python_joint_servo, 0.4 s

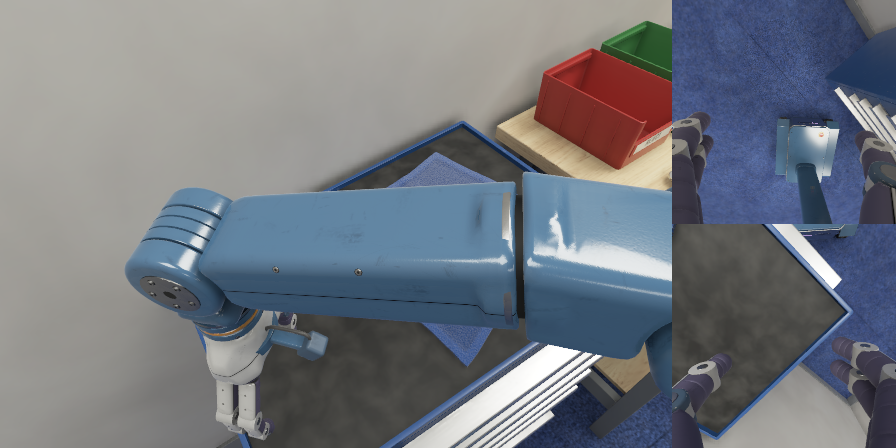R joints 136 0 56 0 -78 -90, 661 -225 1115, 0 0 -100, 0 100 0, 91, tips 0 -57 146, 12 51 147, -12 51 147. L joints 135 0 56 0 -78 90, 662 225 1116, 0 0 -100, 0 -100 0, 126, tips 0 75 145, 12 -74 147, -12 -74 147. Torso joints 719. Camera 485 -80 1584, 26 -60 -76, -96 -25 -13
right.servo_j([2.367, -0.001, 0.983, 0.000, -1.362, -1.569])
right.gripper.move(0.091)
right.move_thumb(0.000, -0.057, 0.146)
right.move_index(0.012, 0.051, 0.147)
right.move_middle(-0.012, 0.051, 0.147)
left.servo_j([2.364, 0.000, 0.975, 0.001, -1.366, 1.569])
left.gripper.move(0.126)
left.move_thumb(0.000, 0.075, 0.145)
left.move_index(0.012, -0.074, 0.147)
left.move_middle(-0.012, -0.074, 0.147)
torso.move(0.719)

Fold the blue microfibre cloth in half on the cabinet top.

right.servo_j([2.374, -0.001, 0.993, 0.000, -1.360, -1.569])
right.gripper.move(0.061)
right.move_thumb(0.000, -0.044, 0.146)
right.move_index(0.012, 0.032, 0.147)
right.move_middle(-0.012, 0.032, 0.147)
left.servo_j([2.365, 0.000, 0.978, 0.001, -1.366, 1.569])
